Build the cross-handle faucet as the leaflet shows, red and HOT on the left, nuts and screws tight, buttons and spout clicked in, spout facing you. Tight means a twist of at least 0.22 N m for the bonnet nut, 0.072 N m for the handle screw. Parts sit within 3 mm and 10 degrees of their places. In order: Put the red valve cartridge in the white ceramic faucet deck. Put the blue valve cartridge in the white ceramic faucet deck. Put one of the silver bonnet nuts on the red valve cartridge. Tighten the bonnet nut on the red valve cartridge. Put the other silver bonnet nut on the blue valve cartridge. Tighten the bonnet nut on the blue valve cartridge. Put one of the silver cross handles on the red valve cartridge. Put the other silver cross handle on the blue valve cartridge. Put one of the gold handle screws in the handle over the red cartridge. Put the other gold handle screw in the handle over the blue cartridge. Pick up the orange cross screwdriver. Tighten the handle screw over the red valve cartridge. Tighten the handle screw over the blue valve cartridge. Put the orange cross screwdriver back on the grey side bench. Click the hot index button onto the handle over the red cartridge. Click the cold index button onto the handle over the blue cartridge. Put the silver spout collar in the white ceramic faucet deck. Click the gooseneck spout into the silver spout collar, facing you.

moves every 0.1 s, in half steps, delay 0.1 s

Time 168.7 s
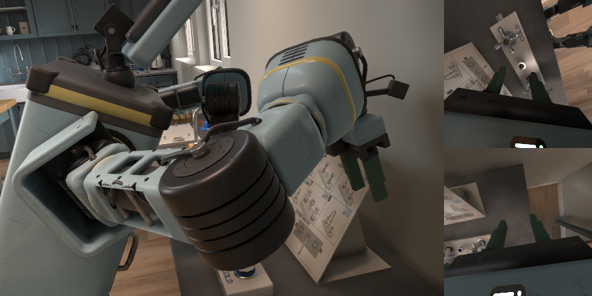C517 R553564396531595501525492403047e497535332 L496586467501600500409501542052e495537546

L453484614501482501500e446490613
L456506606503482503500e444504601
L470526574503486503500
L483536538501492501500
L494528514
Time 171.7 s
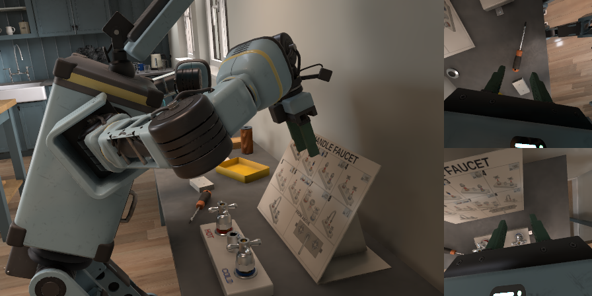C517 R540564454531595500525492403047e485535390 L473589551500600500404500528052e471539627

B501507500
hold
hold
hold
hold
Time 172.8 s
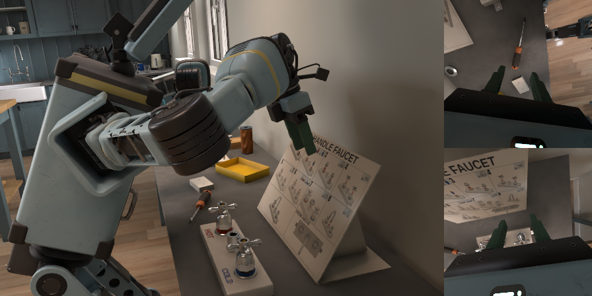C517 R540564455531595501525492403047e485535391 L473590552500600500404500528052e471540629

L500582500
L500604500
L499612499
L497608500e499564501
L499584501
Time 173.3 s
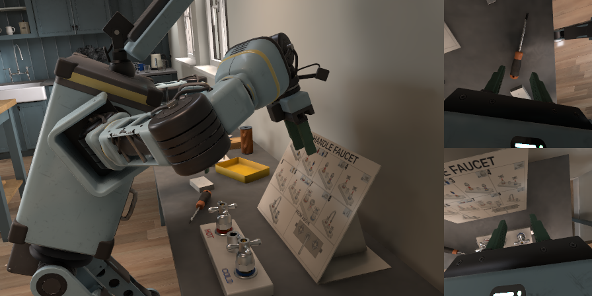C517 R540564455531595501525492403047e485535391 L473615552500600501404499528052e472557628

L500554500
L500526500
hold
hold
hold
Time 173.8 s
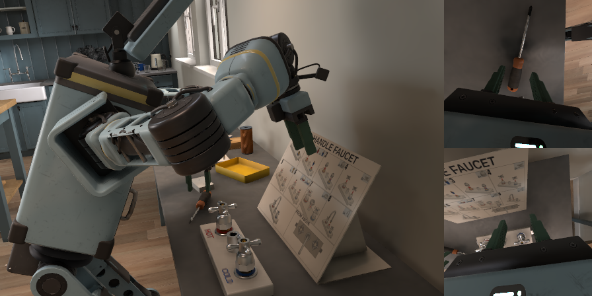C517 R540564455531595501525492403047e485535391 L473625552500600501404500528052e471562628

hold
hold
L500500497
hold
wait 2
L500520500500498500500
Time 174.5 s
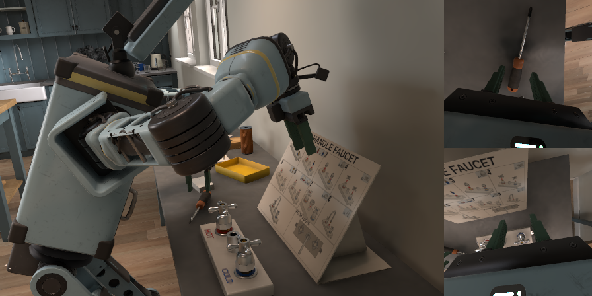C517 R540564455531595501525492403047e485535391 L473625552500600501404500528052e472562628

L499540499497498500500
L499550499497498500500
L499550499e497526497
L499544499
L500534500
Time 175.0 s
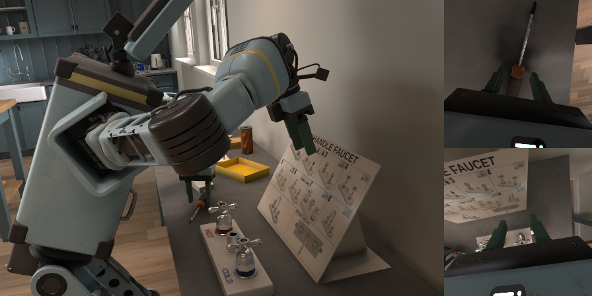C517 R540564455531595500525492403047e485535391 L472637552500600499403500526052e470569627

L500520500
L500508500
hold
hold
L500500500500500500460
L500500500500500500460
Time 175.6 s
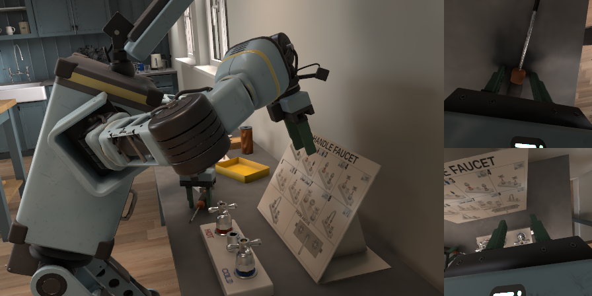C517 R540564455531595501525492403047e485535391 L472640552500600499403500526052e470571627

L500500500500500500460
L500500500500500500463
hold
hold
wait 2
R493498522510512507500 L501484499500502500500
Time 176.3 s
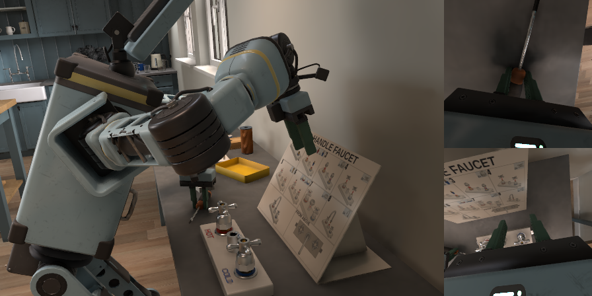C517 R540564455531595501525492403047e485535391 L472640552500600499403500526027e470571627

R487496550522524518510 L504470499499508499500
R478494583529536528500 L514458498493530493500
R472490608533546535500e545476548 L526450495488550487500e493456522
R469488619532550541500e546476556 L536436491484564482500e489444526
R467486620529548544500e545482557 L541424489485570478500e485442528
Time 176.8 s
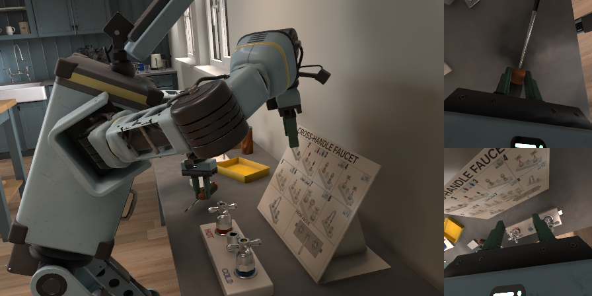C517 R534562479507598519487520403057e495530402 L478628550508599490419512557027e469562632

R469486622527546543500e543486561 L544416489488572475500e482442525
R470486621524546546500e540490561 L546414488490572471500e479448525
R470486621521544549500e539496562 L547414489491572470500e478454523
R469486622518542549500e536500565 L547414489493570466500e475458523
R469484619515542552500e533502565 L547414489496568463500e478460518
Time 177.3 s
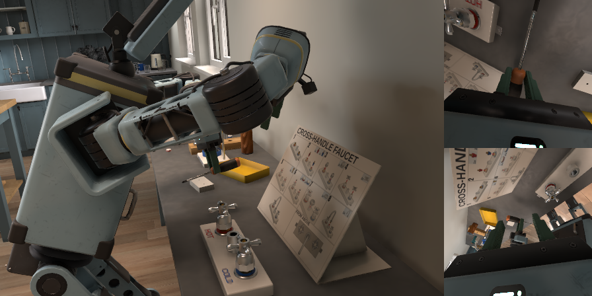C517 R525558512477588542439520424057e506528420 L490604547521593471479534592027e463548638

R472484611514540553500e529506561 L547414489497568462500
R480488584510530543500 L547416489499566457500
R487490556506518530500 L547416489499564455500
R493496528504510516500 L547422489503562453500
L544430489503560451500
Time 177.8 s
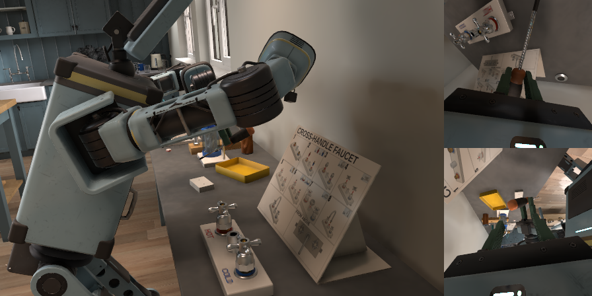C517 R520555532460574554419500442057e511529431 L503581544534582453549527583027e459541642

L541444489505556449500
L536462491506548454500
L524488494505532468500
L514508498502516482500
Le497502503
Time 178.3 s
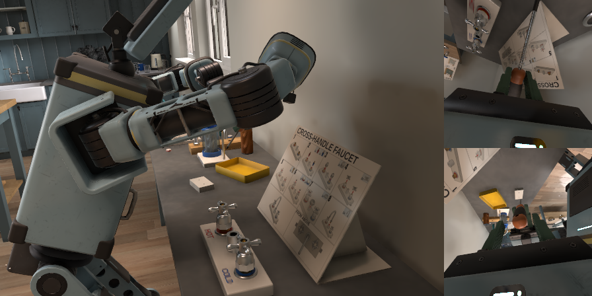C517 R520555532461574555419500442057e511530431 L511574542541571443581501559027e457544643

L500504500501502499500
R499498499
L500500500500500500500
hold
hold
hold
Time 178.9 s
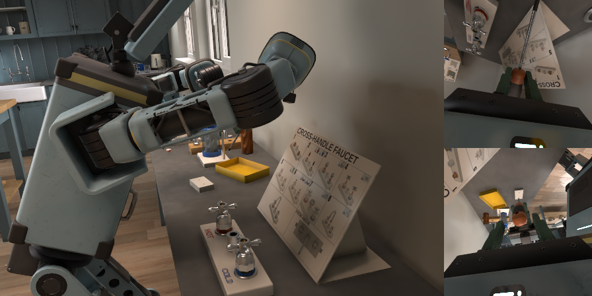C517 R520555531461574555419500442057e511530431 L512574542541571443581500558027e457543643

R500502500
hold
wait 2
R491514511
R485528522
R481536529
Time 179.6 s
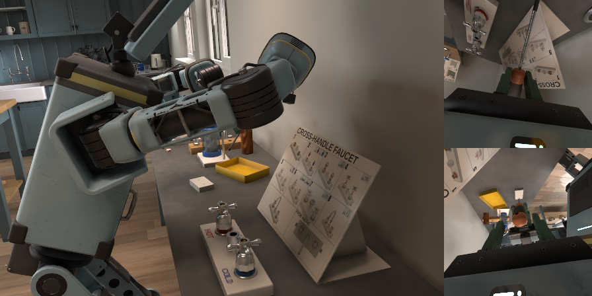C517 R518558533461574555419500442057e512531432 L512574542541571443581500558027e457543643

R479538530
R479536528e507506513
R484528521e504500513
R491516511
R497506506
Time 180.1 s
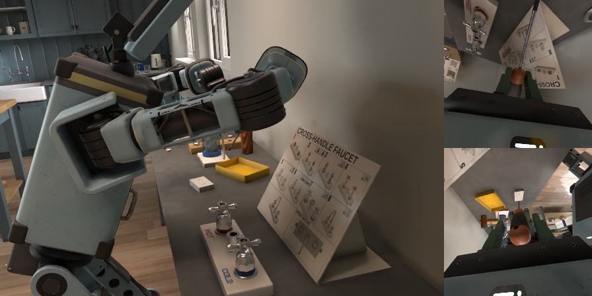C517 R513567540461574555419500442057e513533435 L512574542541571443581500558027e457543643

hold
R500500500
R500500500500500500460
R500500500500500500460
R500500500500500500460
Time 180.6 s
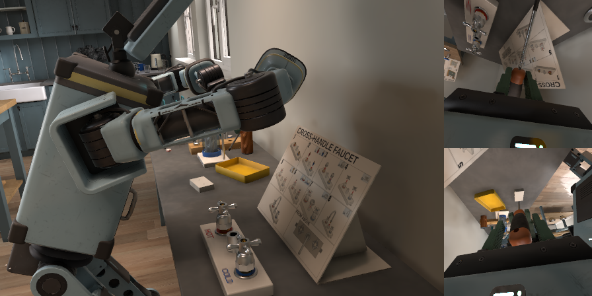C517 R513567540461574555419500442046e513533436 L512574542541571443581500558027e457543643

R500500500500500500460
hold
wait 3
L497500497500502500524
hold
hold
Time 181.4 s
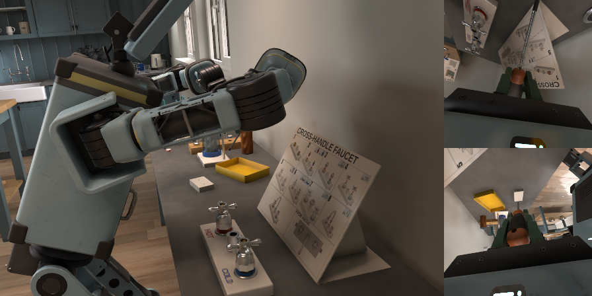C517 R513567540461574555419500442033e513533436 L512574542541571443581500559036e457543643

hold
hold
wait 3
L488480517
L476460533
L472450540
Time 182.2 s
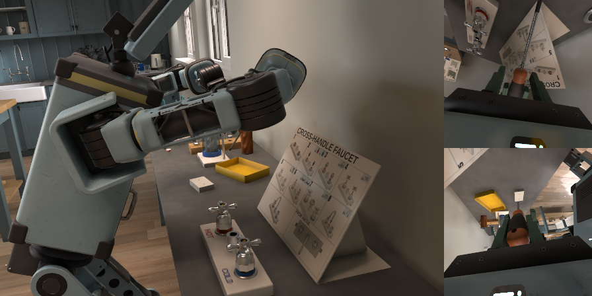C517 R513567540461574555419500442033e513533436 L510571545541571443581500558051e453541646

R499500499500496497500 L473454544501500501500
R499500496505486487500 L481474562514498503500
R497500491508472476500 L490496583525496507500
R496502484513454464500 L493504607534494510500e455484522
R494502481517440454500 L491506628539494510500e447482522
